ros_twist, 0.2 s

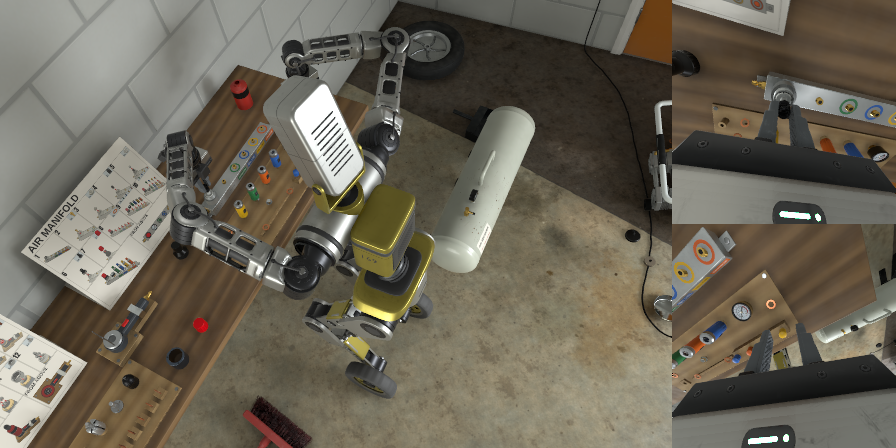R 370 -346 958, 0 0 -100, -33 -94 0, 33. L 531 26 914, 0 0 -100, 0 -100 0, 17. Base. Camera -395 591 2234, 32 -40 -86, -88 -46 -12

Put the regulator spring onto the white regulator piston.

right_twist: {linear: {x: 0.000, y: 0.000, z: 0.000}, angular: {x: 0.00, y: 0.00, z: 0.00}}
right_gripper: {position: 0.033}
left_twist: {linear: {x: 0.000, y: 0.000, z: -0.041}, angular: {x: 0.00, y: 0.00, z: 0.00}}
left_gripper: {position: 0.000}
cmd_vel: {linear: {x: 0.000, y: 0.000}, angular: {z: 0.00}}
